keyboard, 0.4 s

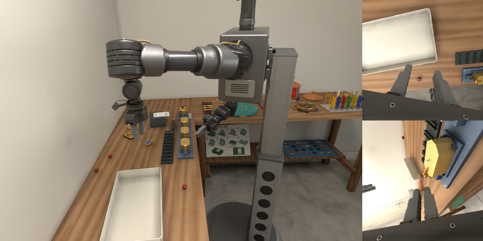R 69 651 1158, -75 37 -54, 26 93 27, 7. L -203 478 866, 0 100 0, 33 0 94, 40. Base. Camera 762, -2 43 90, 100 4 0

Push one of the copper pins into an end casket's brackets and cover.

R> a17 f38 s34 i7 q3 j10 x7
